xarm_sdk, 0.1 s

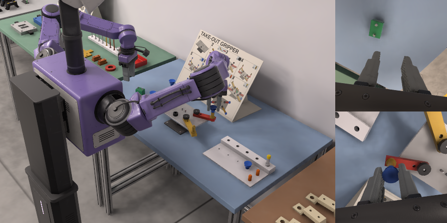R 542 -209 981, 0 0 -100, -70 71 0, 28. L 444 242 971, 1 0 -100, -91 -42 -1, 40. Base. Camera -562 -1171 1938, 55 62 -56, 75 -66 1
right.set_servo_cartesian([542.3, -208.6, 981.0, 179.8, -0.1, -135.2])
right.set_gripper_position(257)
left.set_servo_cartesian([443.6, 242.3, 970.9, -179.7, -0.2, -65.4])
left.set_gripper_position(364)
base.move(0.0, 0.0, 0.0)

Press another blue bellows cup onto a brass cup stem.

right.set_servo_cartesian([542.4, -208.5, 974.9, 179.8, -0.1, -135.2])
right.set_gripper_position(0)
left.set_servo_cartesian([444.1, 242.2, 970.8, -179.8, -0.2, -65.4])
base.move(0.1, 0.1, 0.0)
